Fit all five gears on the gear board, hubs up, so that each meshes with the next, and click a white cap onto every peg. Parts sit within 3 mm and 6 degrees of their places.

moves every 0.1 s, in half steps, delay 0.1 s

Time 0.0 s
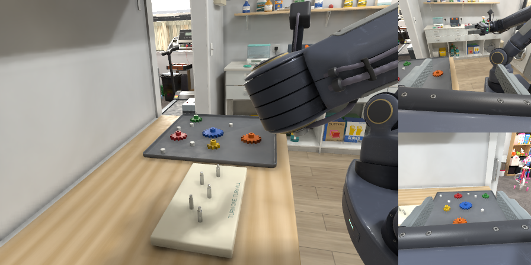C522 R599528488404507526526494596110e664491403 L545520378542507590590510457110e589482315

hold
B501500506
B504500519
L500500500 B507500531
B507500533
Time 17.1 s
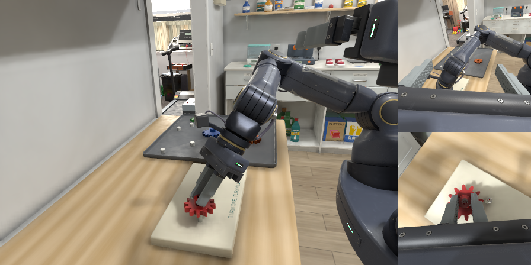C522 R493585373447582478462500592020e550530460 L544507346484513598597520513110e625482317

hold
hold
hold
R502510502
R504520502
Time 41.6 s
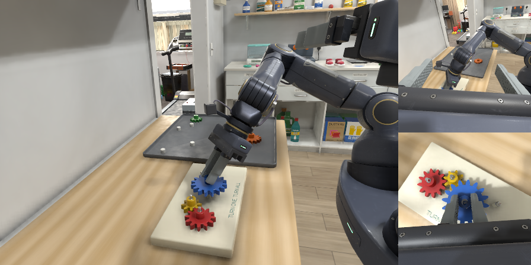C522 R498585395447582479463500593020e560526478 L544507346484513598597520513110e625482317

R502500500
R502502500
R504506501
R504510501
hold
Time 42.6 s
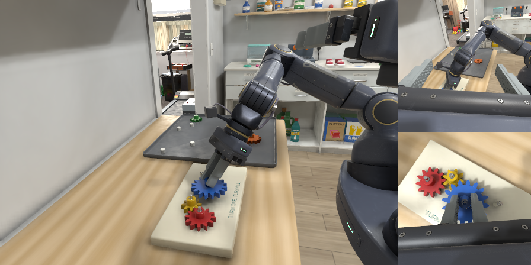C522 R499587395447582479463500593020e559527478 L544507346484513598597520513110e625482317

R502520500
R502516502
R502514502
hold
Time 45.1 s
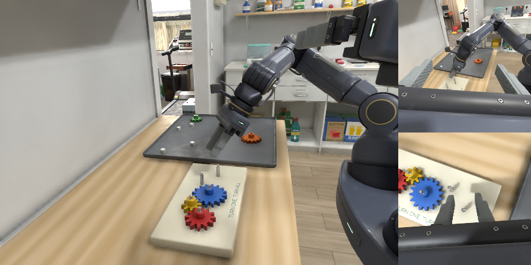C522 R502579424444582489482500598034e578521495 L544507346484513598597520513110e625482317

R497498617502524500500e558496536
R497498615500522500500
R497498617500524500500
R497500613500524500500
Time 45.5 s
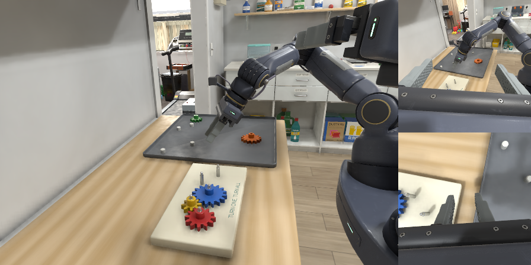C522 R501579448442582499498500600034e590520503 L544507346484513598597520513110e625482317

R497498615502524500500e544502522
R497498617502524502500e540508521
R497498613500524502500
R499498617500524500500
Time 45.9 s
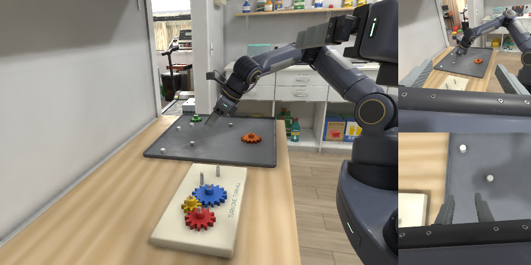C522 R499579474443581510517500599034e601520508 L544507346484513598597520513110e625482317

R499498615502524500500
R499498615502524502500e521512513
R497498613500522502500
R499498615500522500500
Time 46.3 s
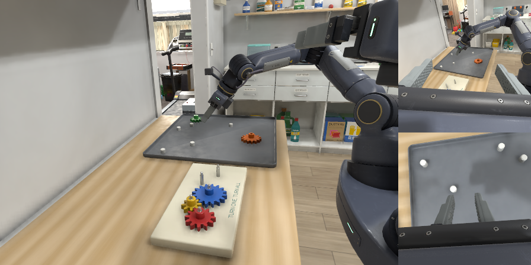C522 R499579495445581519532500595034e604521510 L544507346484513598597520513110e625482317

R499498615502524500500
R499496613502524502500
R499496615502524502500
R499496615500524502500e489526509
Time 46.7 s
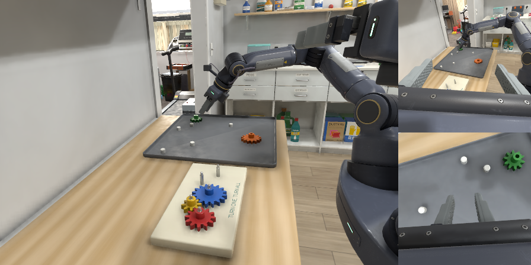C522 R498579519448581527546500589034e606524512 L544507346484513598597520513110e625482317

R498498611500524500500e481530508
R498502611502524500500
R491520604502520500500
R486538589502516500500
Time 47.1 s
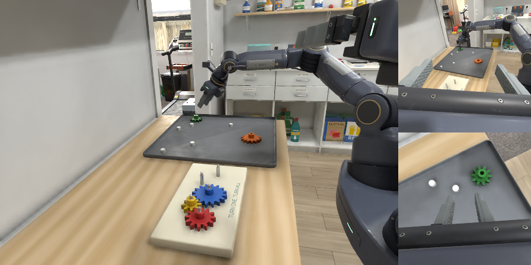C522 R497579543453581535561500579034e602530513 L544507346484513598597520513110e625482317

R484548562502510500500
R483544534
R490526513
R496508501
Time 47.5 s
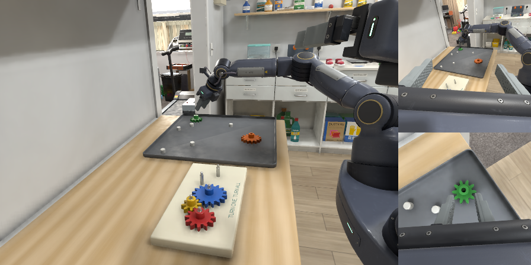C522 R493589557456581539567500574034e594539513 L544507346484514598597520513110e625483317

hold
hold
hold
hold
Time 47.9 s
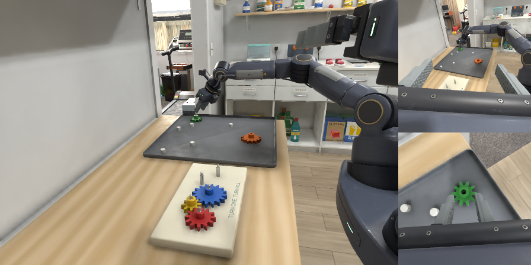C522 R493589557456581540567500574034e594539513 L544507346484513598597520513110e625482317

hold
R501496496
hold
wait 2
R491518507
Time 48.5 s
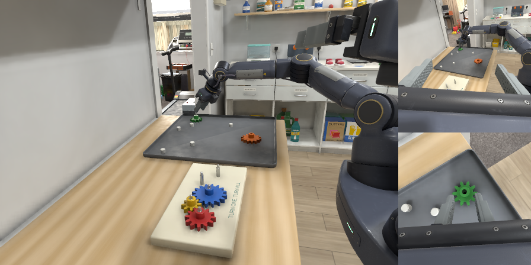C522 R493589557456581540567500574034e594539513 L544507346484513598597520513110e625482317

R482538516
R477546519
R482536518
R491518509
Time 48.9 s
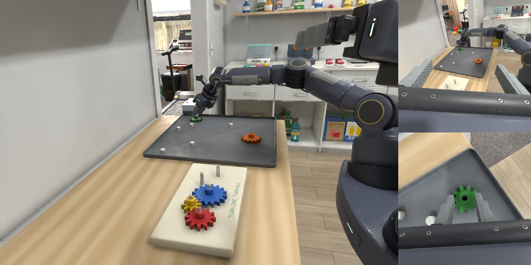C522 R489596560456581539567500575034e590544513 L544507346484514598597520513110e625482317

hold
hold
hold
R502498500500500502465
hold
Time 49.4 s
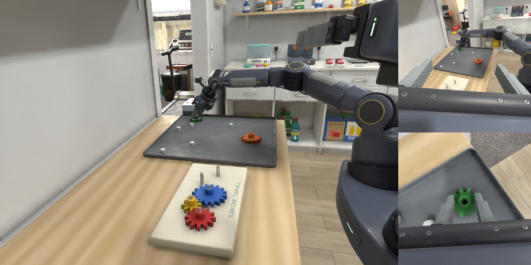C522 R488598561456581540567500575034e588546512 L544507346484513598597520513110e625483317

hold
hold
hold
hold
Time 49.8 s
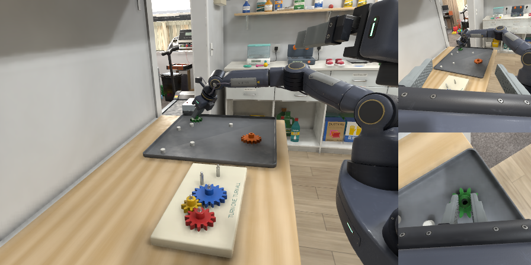C522 R488598561456580539567500575019e588546512 L544507346484513598597520513110e625482317

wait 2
R501470494
R502440486
R502412468500496500500
R503410446500492500500
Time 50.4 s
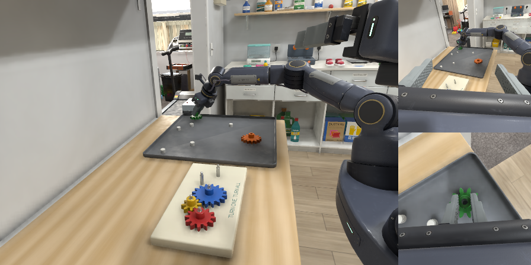C522 R488591559456580539567500575019e589541512 L544507346484513598597520513110e625483317

R503426418500486500500
R503458398500482500500
R503482383498478500500e530470502
R505492382498476498500e524478501
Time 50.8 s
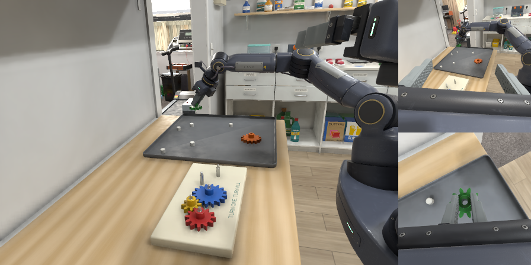C522 R489578545452580536560500580019e594532511 L544507346484513598597520513110e625482317

R504498377500476498500e518480498
R504498375500476500500e513480496
R504498377498476500500e509482495
R506498378498476500500e503484494
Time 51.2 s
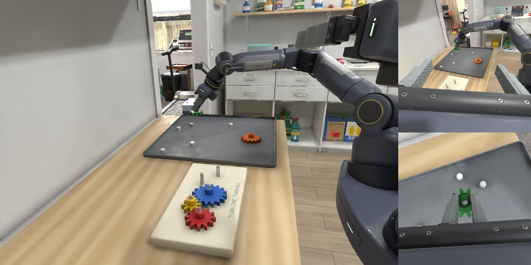C522 R489578518447580527544499590019e599527510 L544507346484513598597520513110e625482317

R504498377500474500500e495486491
R504498377500474500500e489490491
R504498377498476500500
R506498376498476500500
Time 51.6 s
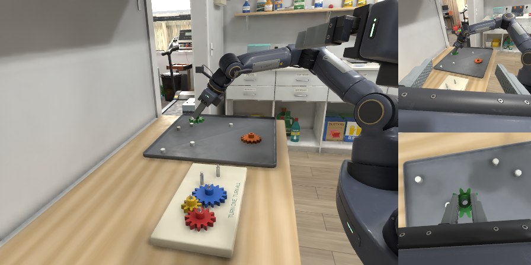C522 R490578496444581518530499595019e598525509 L544507346484513598597520513110e625482317

R506498378500476500500
R506498380500476500500
R506498380500476500500e464500483
R506498380500476500500e460506483
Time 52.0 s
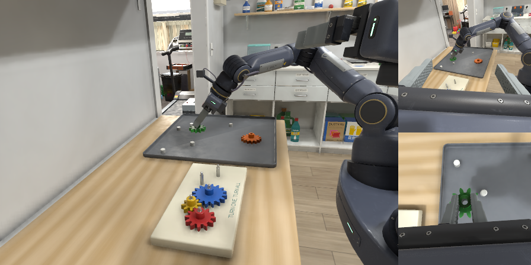C522 R491577471441581508514500599019e593522506 L544507346484513598597520513110e625482317

R506498378498474500500
R506496378498474500500
R508496376500476500500
R508498378500476500500e446504463
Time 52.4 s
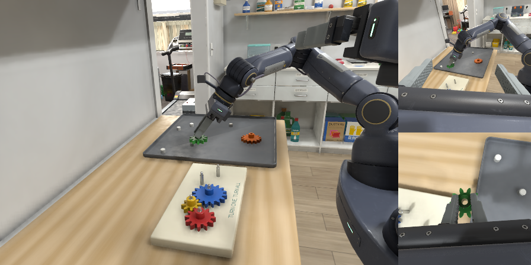C522 R492577446441581497496500600019e584522501 L544507346484513598597520513110e625482317

R507504384500478500500e445510461
R506508394500482500500e447510459
R506512408500488500500e451508459
R506514426e458508462
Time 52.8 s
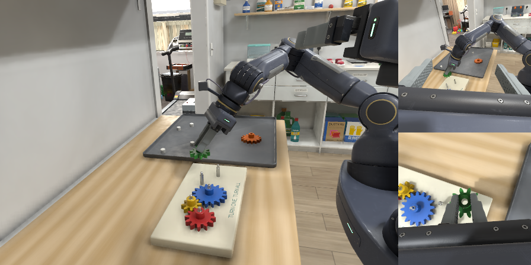C522 R493578423442581489481500598019e573523492 L544507346484513598597520513110e625483317

R504514452
R504510468
R504504484498498502500
hold
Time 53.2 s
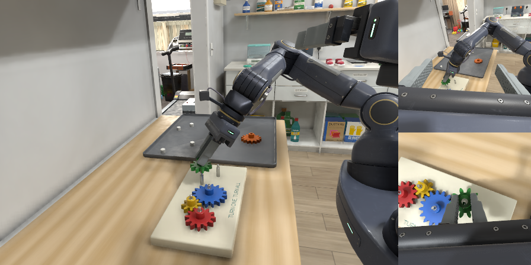C522 R494581411443581488479500598019e566524486 L544507346484513598597520513110e625483317

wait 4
R502498502
hold
R502500502
hold
